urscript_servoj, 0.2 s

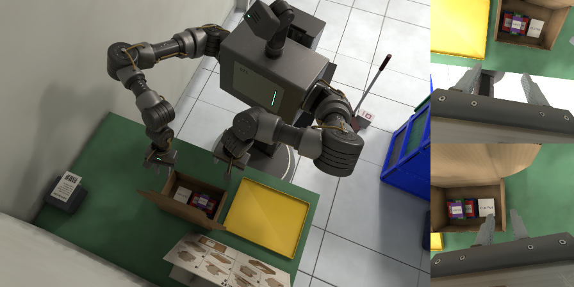R joints 110 22 -103 104 -70 -1 -31, 577 -115 179, 31 14 -94, 40 -92 0, 30. L joints 130 18 -104 114 -67 32 21, 442 89 286, 3 -10 -99, 19 -98 10, 76. Torso joints 675. Base. Camera 795 307 1310, -35 -27 -90, -60 80 -1
servoj([1.9128, 0.3875, -1.7941, 1.8148, -1.2221, -0.0125, -0.5426]) # right
rq_move(185) # right
servoj([2.2774, 0.3194, -1.8108, 1.9958, -1.1633, 0.5604, 0.3706]) # left
rq_move(80) # left
set_torso([0.675])
set_base([0.000, 0.000, 0.0000])

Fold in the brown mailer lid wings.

servoj([1.9347, 0.3970, -1.8096, 1.6889, -1.1992, 0.1214, -0.8958]) # right
servoj([2.2662, 0.3226, -1.8880, 1.9104, -1.1663, 0.5698, -0.0022]) # left
set_base([0.000, 0.000, 0.0003])
